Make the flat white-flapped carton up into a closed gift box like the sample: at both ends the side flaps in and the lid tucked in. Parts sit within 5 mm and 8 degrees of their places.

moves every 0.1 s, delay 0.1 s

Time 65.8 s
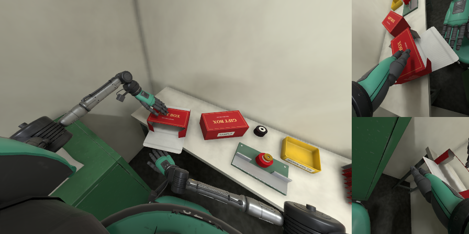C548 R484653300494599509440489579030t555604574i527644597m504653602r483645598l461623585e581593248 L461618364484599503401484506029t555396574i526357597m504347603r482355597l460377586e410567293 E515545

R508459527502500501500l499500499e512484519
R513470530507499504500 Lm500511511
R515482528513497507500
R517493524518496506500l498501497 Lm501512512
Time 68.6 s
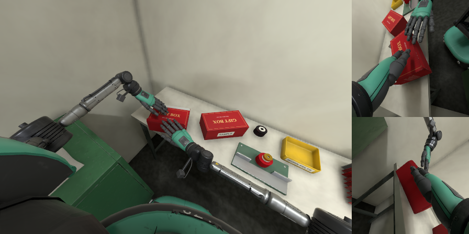C548 R499633334478579558437443553031t555604574i527644597m507655600r482646596l460623585e591591244 L461618364484599503402483505030t555396574i526357597m503347602r482355597l460377586e409567293 E515545

Rm496498502 Lm504513512
R501504504m495498503
Rm494497503
Rm494497504r501498503 Lm505512512
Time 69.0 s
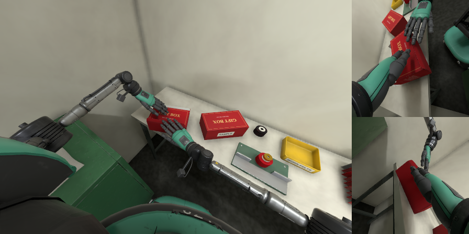C548 R499633335478578558437443552031t555604574i527644597m508655600r482646596l460623585e590591243 L461618364484599503402483505029t555396574i526357597m503347602r482355597l460377586e409567293 E515545

Rm493498502
Rm493496504
R500506505m493496504r501497504
R500509506497503499500m493496504r501496505 Lm505513512
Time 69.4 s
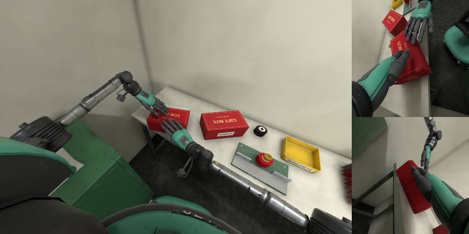C548 R499633335478578558437443552031t555604574i527644597m507655600r482647595l460623585e590591243 L461618364484599503402483505030t555396574i526357597m503346602r482355597l460377586e410567293 E515545

R500512503m492495504
R500513500m493495505r502495505
R500513499m493495505r503495505 Lm506512512
R500512499m494496504r504496505
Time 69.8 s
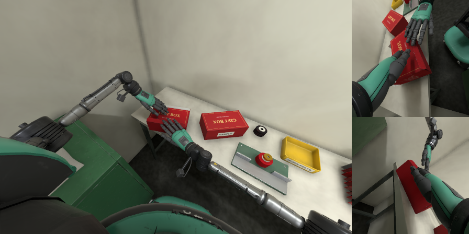C548 R499635335478578559438442553031t555604574i527644597m504655599r480647595l460623585e588592242 L461618364484599503402483505029t555396574i526357597m503347602r482355597l460377586e410567293 E515545

Rm495495506r505495505
Rm496494507r506494506 Lm505513512
R501507500m496493509 Lm505512512
Rr507494506l501499502
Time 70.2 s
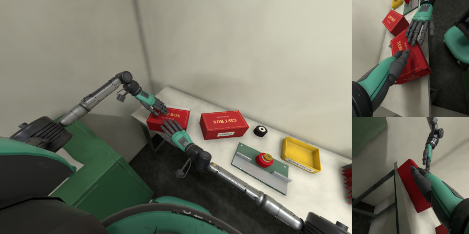C548 R499636335478578559438443553032t555604574i527644597m503657597r479646595l459624584e587593242 L461618364484599503401483505030t555396574i526357597m504346602r482355597l460377586e409567293 E515545

Rm497492509r507494506 Lm505513512
R502505499496499498500m497490511r507494507 Lm505512511
R505502498493495495500m497489512r508493507
R507499497492493493500 Lm505512511
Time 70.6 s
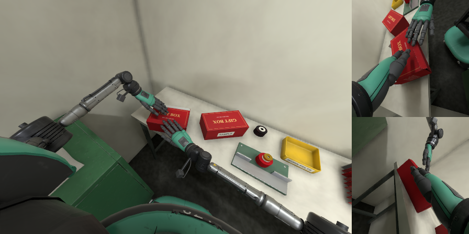C548 R499635335478578558437443553031t555604574i527644597m503656599r481645596l460624585e588592242 L461618365484599503401484505030t555396574i526357597m504347602r482355597l460377586e410567293 E515545

R509498497492492491500m498489511r507493507l500501499
R509499497494491490500m498490511l500501498 Lm505513512
R511499500497491487500r505495505
R511500503500491486500m498491509r505497504
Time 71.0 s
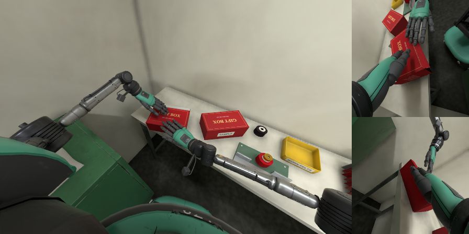C548 R501633333479584551427453549030t555604574i527644597m503653602r484640601l460623585e597580254 L461618364484599503401483505030t555396574i526357597m505346601r482355597l460377586e409567293 E515545

R511500504502491485500m499492508r504498503l500501499
R511500505504491484500r504499502 Lm505513513
R510501506505491484500m500491509r503500501l499502498
R509501506504491485500m501491509r502500500l499501498
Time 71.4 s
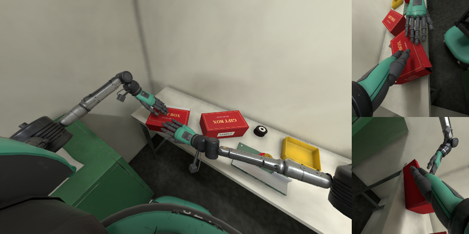C548 R505631335488584553414465536030t555604574i527644597m502654602r485640603l461623586e601569263 L461618364484599503401483505029t555396574i526357597m505347602r482355597l460377586e410567293 E515545

R508501506503492487500m502490510r501500499l499501498
R507499507503493488500r501501498
R506499507502494488500m504491509l500502498 Lm504513512
R506499507502494488500r500503497
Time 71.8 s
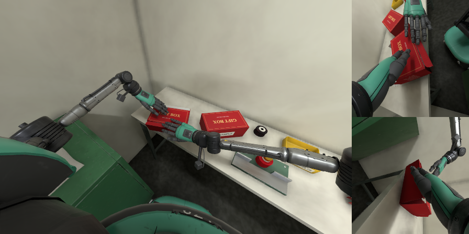C548 R508629338494581559406476523030t555604574i527644597m501653602r485641602l460622587e601560269 L461618364484599503401484505030t555396574i526357597m505346602r482355597l460377586e410567293 E515545

R506499507502494489500m505491509r497504496
R506499507502494489500m506491508l500501498
R506498507502494489500m506491509
R505499506501496491500m506491509
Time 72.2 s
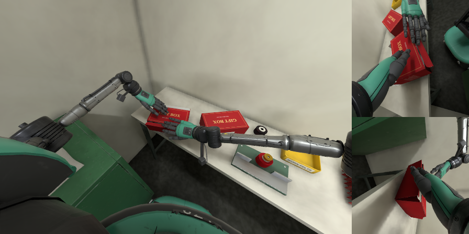C548 R509627340499578562402488514030t555604574i527644597m502653602r484645598l460624585e599551275 L461618364484599503401484505029t555396574i526357597m504347602r482355597l460377586e410567293 E515545

R504502503500498494500m506491509l500501499
hold
hold
Rm505492508l499501498
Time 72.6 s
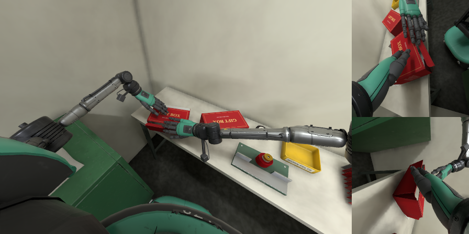C548 R510626341501577563401494509029t555604574i527644597m504652603r483645597l460623586e598546277 L461618364484599503401484505029t555396574i526357597m504347602r482355597l460377586e410567293 E515545

hold
Ri499499501 Lm504512512
Rm503495505l500501499
Rm503496504
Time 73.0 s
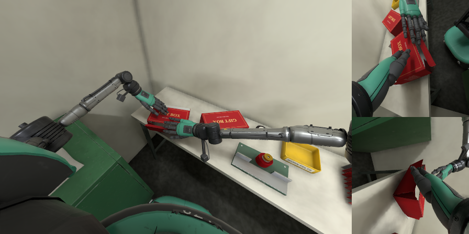C548 R510626341501577563401494509028t555604574i528644596m506650606r483645597l460622587e598546277 L461618364484599503401484505029t555396574i526357597m505347602r482355597l460377586e410567293 E515545

Rm503497503l500502498
R501503501500500498500i498499501m503498503l500502498
R501500503504498497500i498499502m503498502
R501497506508496495500m502497503
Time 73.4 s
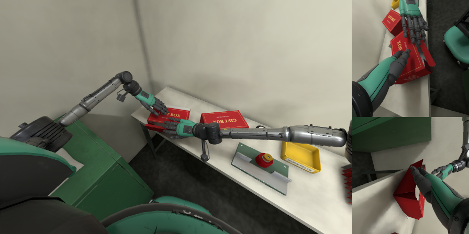C548 R510626341501577564401495509029t555604574i527644596m505651605r483645597l460624584e597545277 L461618364484599503402483505030t555396574i526357597m505346601r482355597l460377586e409567293 E515545

R501495508510495494500
R501495508510495493500i498500500m502500500l500499501
R502496509510495494500i498499501m502501498 Lm504514513
R502497509510495494500m502502497
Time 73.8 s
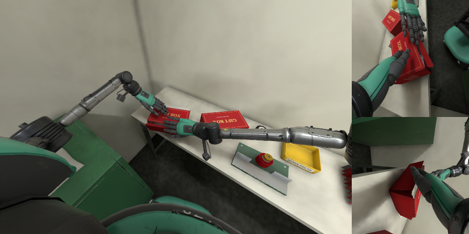C548 R510623345502568574400501502027t555604574i527644597m505648609r483645597l460624584e598546277 L461618364484599503402483505030t555396574i526357597m505346601r482355597l460377586e410567293 E515545

R502496509511495494500i498500500m502502496
R501495509512495494500m502503495e500503499
R501493508510496495500i499499500m502503495e500500500
R501491506506497497500m501503494
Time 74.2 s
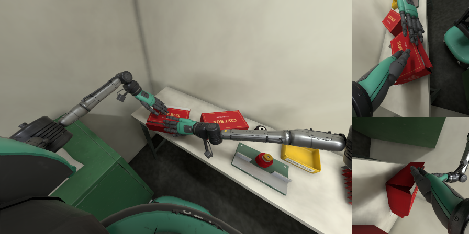C548 R511620348500555583400508495028t555604574i527646595m506649608r483645597l460623585e599548276 L461618364484599503401484505029t555396574i526357597m504347602r482355597l460377586e410567293 E515545

R501489505i498498502m500504493
R501489506i497497503m498504492
R502493508500501500500i497497503m498504493
R502498509i497497503m498502499
